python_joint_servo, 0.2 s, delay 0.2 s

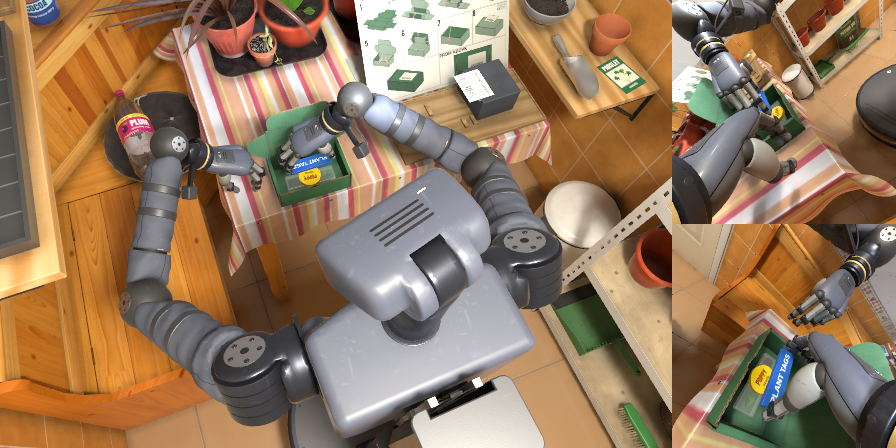R joints 55 24 -51 92 73 -77 -37, 546 -25 854, 12 -1 -99, 6 100 0, 95, tips 15 -10 124, 22 100 125, 4 101 125, -12 92 121, -28 93 108. L joints 52 32 -41 82 91 -90 -62, 542 136 851, -1 -7 -100, 14 99 -7, 28, tips 15 -26 124, 23 -68 126, 6 -68 125, -10 -41 66, -22 -39 59. Torso joints 617. Base. Camera -84 161 1880, 40 -16 -90, -38 -93 0
right.servo_j([0.960, 0.415, -0.889, 1.599, 1.273, -1.339, -0.651])
right.gripper.move(0.095)
right.move_thumb(0.015, -0.010, 0.124)
right.move_index(0.022, 0.100, 0.125)
right.move_middle(0.004, 0.101, 0.125)
right.move_ring(-0.012, 0.092, 0.121)
right.move_little(-0.028, 0.093, 0.108)
left.servo_j([0.913, 0.553, -0.716, 1.430, 1.581, -1.570, -1.082])
left.gripper.move(0.028)
left.move_thumb(0.015, -0.026, 0.124)
left.move_index(0.023, -0.068, 0.126)
left.move_middle(0.006, -0.068, 0.125)
left.move_ring(-0.010, -0.041, 0.066)
left.move_little(-0.022, -0.039, 0.059)
torso.move(0.617)
base.move(0.000, 0.000, 0.000)

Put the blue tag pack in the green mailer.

right.servo_j([0.932, 0.410, -0.899, 1.574, 1.258, -1.307, -0.682])
right.gripper.move(0.081)
right.move_thumb(0.015, 0.000, 0.126)
right.move_index(0.022, 0.094, 0.126)
right.move_middle(0.003, 0.098, 0.125)
left.servo_j([0.912, 0.553, -0.716, 1.429, 1.581, -1.570, -1.083])
left.move_thumb(0.016, -0.026, 0.124)
left.move_ring(-0.010, -0.041, 0.065)
left.move_little(-0.021, -0.038, 0.059)
